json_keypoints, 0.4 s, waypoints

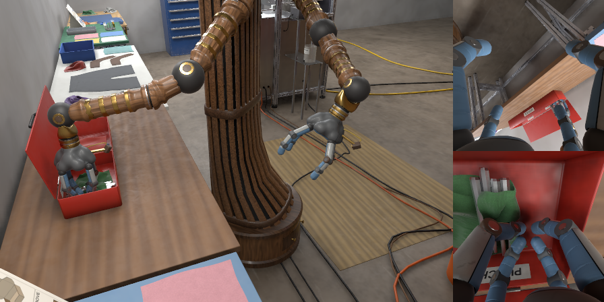R -248 -916 897, 8 -8 -99, 4 -100 8, 20, tips 0 -20 179, 20 0 179, 0 20 179, -20 0 179. L 407 -547 990, -44 -39 -81, 69 -72 -2, 160, tips 0 89 179, 90 0 179, 0 -90 179, -90 0 179. Base. Camera 643 -1505 1599, -41 76 -51, 89 46 -3
{"right": {"points": [-258.1, -907.1, 1016.3, -248.9, -896.3, 895.5, -247.2, -936.1, 898.6], "thumb": [0.0, -19.9, 179.1], "index": [20.0, 0.0, 179.0], "middle": [0.1, 19.8, 178.7], "ring": [-19.7, -0.1, 178.8]}, "left": {"points": [458.9, -499.7, 1087.3, 469.0, -611.7, 988.1, 344.1, -482.5, 992.5], "thumb": [0.0, 89.4, 178.5], "index": [89.6, 0.1, 178.9], "middle": [0.0, -89.9, 178.7], "ring": [-90.1, 0.0, 179.1]}, "base": [0.0, 0.0, 0.000]}

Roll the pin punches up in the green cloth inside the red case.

{"right": {"points": [-265.2, -900.8, 1018.1, -264.5, -882.3, 897.8, -262.7, -922.1, 898.3], "thumb": [0.0, -20.6, 178.5], "index": [20.5, 0.1, 178.7], "middle": [0.1, 19.8, 178.5], "ring": [-19.6, 0.0, 178.6]}, "left": {"points": [458.9, -499.6, 1087.2, 468.8, -611.3, 988.2, 344.4, -482.8, 992.3], "thumb": [0.0, 89.6, 178.5], "index": [90.2, 0.1, 178.4], "middle": [0.0, -89.4, 178.5], "ring": [-90.2, 0.0, 178.5]}, "base": [-0.1, 0.0, 0.000]}
